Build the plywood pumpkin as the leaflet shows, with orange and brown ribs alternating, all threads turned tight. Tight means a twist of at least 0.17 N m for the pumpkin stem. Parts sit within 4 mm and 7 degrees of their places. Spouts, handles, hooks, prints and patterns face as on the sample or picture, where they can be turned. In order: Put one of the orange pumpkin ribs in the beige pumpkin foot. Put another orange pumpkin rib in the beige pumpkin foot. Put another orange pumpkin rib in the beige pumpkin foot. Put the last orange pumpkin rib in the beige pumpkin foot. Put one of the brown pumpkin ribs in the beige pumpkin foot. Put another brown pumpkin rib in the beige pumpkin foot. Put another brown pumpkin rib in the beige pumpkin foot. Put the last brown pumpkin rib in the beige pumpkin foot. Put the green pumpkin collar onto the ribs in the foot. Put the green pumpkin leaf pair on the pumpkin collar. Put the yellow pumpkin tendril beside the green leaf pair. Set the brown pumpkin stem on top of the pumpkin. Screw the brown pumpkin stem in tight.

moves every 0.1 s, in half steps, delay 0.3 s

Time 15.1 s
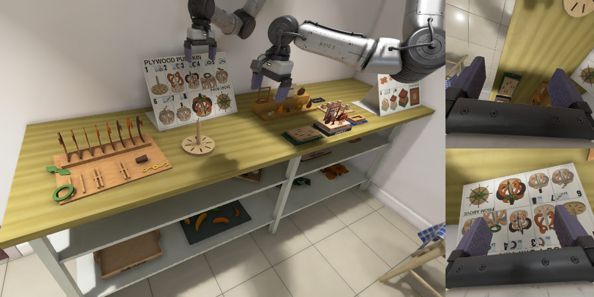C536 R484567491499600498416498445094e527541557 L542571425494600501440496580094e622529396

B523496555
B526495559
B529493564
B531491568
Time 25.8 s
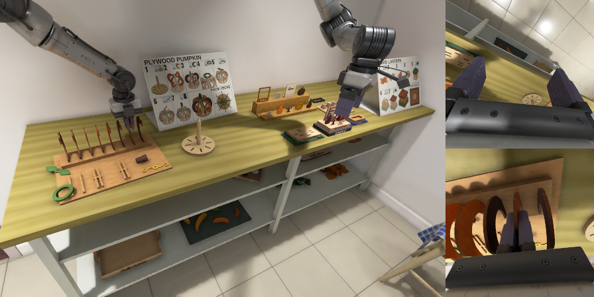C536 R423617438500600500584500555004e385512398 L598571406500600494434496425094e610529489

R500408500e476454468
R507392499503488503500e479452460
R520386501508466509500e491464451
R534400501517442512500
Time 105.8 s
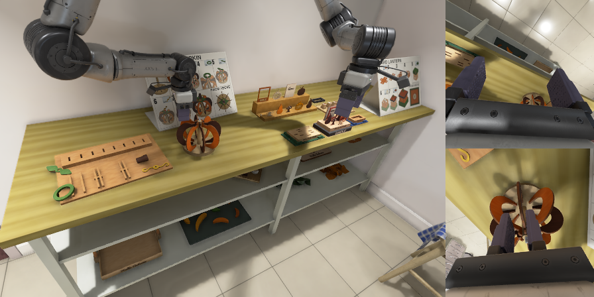C536 R472602438501600503470497595021e417536382 L598571406500600494434496425094e610528489

R399522419502492531500
R397524415487490539500
R396524414474488543500
R396522414470488538500
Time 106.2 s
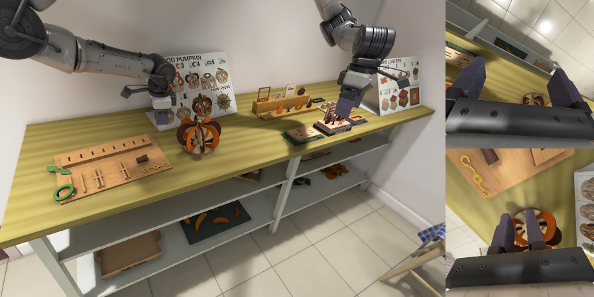C536 R454601423490598515467483593021e408522366 L598571406500600494434496425094e610528489

R399520414472488529500
R400522412475488515500
R404524414486490499500
R407524417495490488500
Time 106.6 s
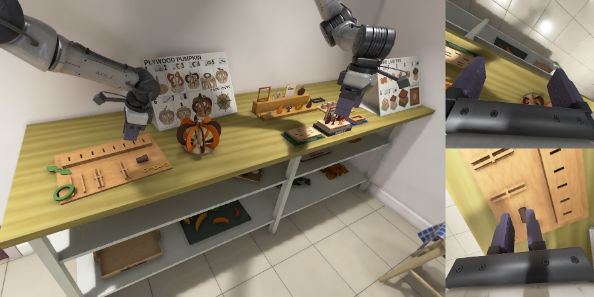C536 R432606404462593496464489593021e405515360 L598571406500600494434496425094e610528489

R407524417502492485500e476438474
R410524423506494483500e481444477
R418522426508496485500e485456484
R429524441506496489500e492474491
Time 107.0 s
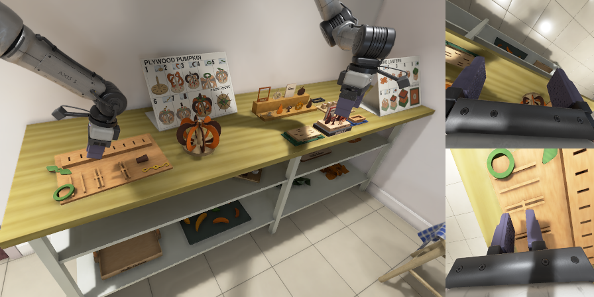C536 R411612386465592485457498590021e399504356 L598571406500600494434496425094e610528489

R452530460503498494500
R475532479
R492528491
R499518499
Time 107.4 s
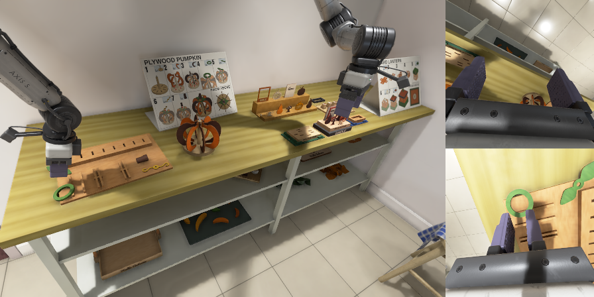C536 R394617372474596488454498589021e396495353 L598571406500600494434496425094e610528489

R500510500500500500500
R501508501
hold
R500502500
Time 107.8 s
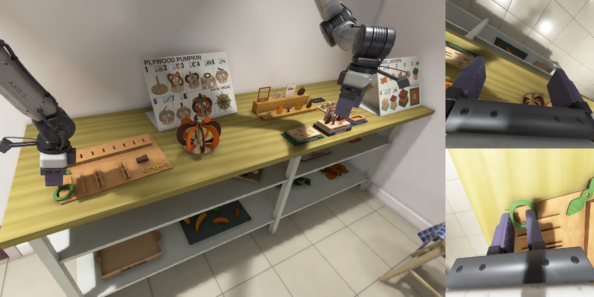C536 R392622370474596489454498589021e397499354 L598571406500600494434496425094e610528489

hold
hold
hold
R500504500500500500540
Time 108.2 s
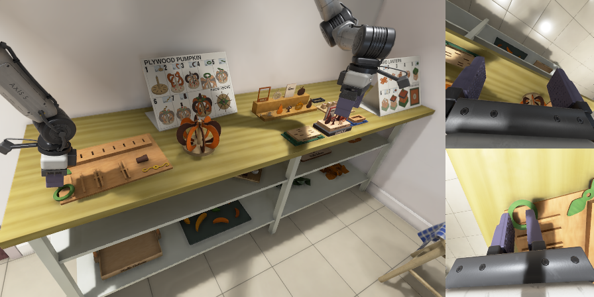C536 R392623370474596489454498589021e397500354 L598571406500600494434496425094e610528489

R500506500500500500540
R500510500500500500540
R497512500500500500540
R496514498501500501540
R494514500
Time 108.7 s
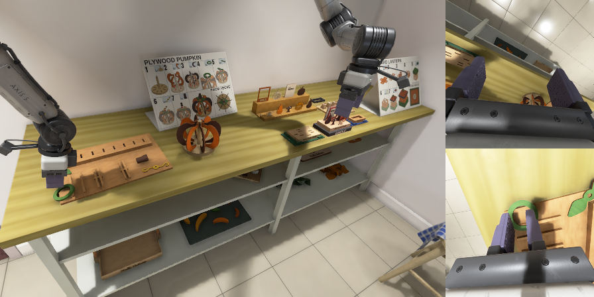C536 R392624370474596489454498589025e397500355 L598571406500600494434496425094e610528489

R497516500
R497518500
R497518500
R497516500
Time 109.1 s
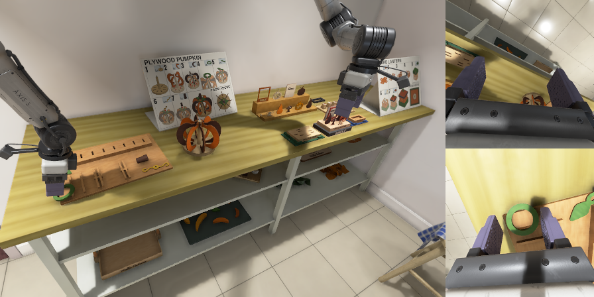C536 R391627370474596489454497589063e398503356 L598571406500600494434496425094e610528489

R497516500
R500516500
R501514501
R500510500
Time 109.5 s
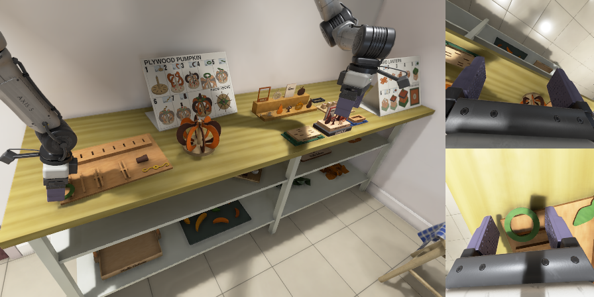C536 R391631370474596489454497589070e399506357 L598571406500600494434496425094e610528489

R499506499
R500504500
R501502501501500499500
hold
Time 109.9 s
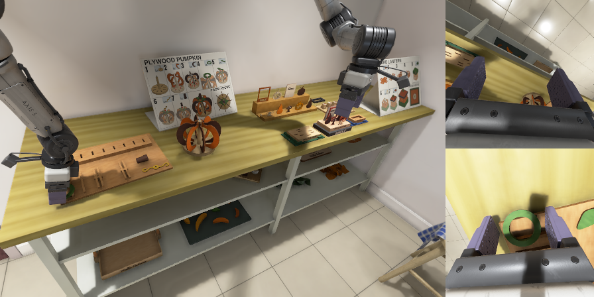C536 R391633369474596489454497589070e400509358 L598571406500600494434496425094e610528489

hold
hold
R500500500500500500495
hold
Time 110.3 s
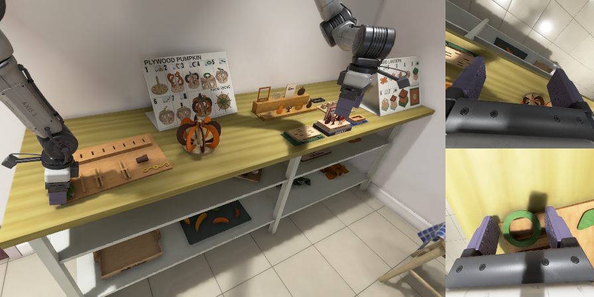C536 R391634370474596490454497589070e401509359 L598571406500600494434496425094e610528489

hold
R500500500500500500495
hold
R500500500500500500495
hold
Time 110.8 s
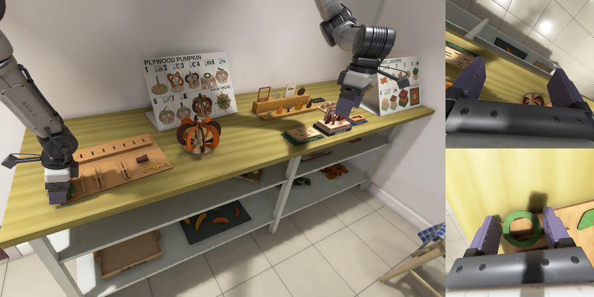C536 R391634370474596490454497589061e401509359 L598571406500600494434496425094e610528489

R500500500500500500495
hold
R500500500500500500495
hold
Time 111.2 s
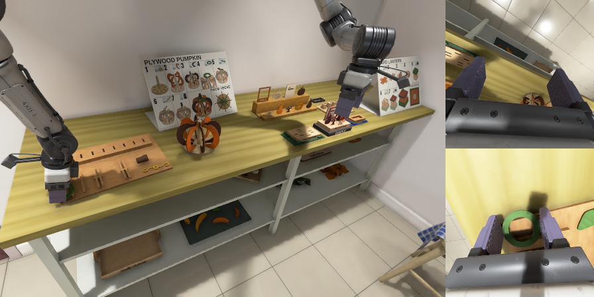C536 R391634370474596490454497589056e401509359 L598571406500600494434496425094e610528489

hold
R503478503
R511456509499504501500
R532442525494514505500
R558442545490528509500
R578446561478552512500
R588448569468572510500
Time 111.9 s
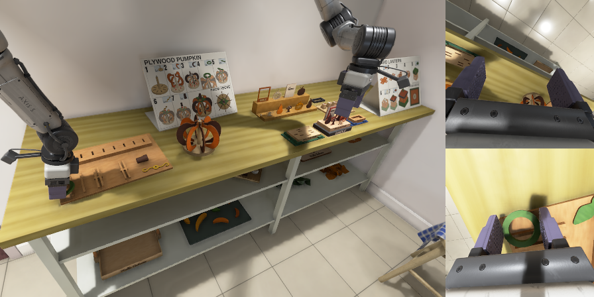C536 R392629370474596490455497589055e399505357 L598571406500600494434496425094e610528489

R592450573460582504500e503532524
R595452573456584497500e506540533
R596456575462586491500e506542538
R597460576472588488500
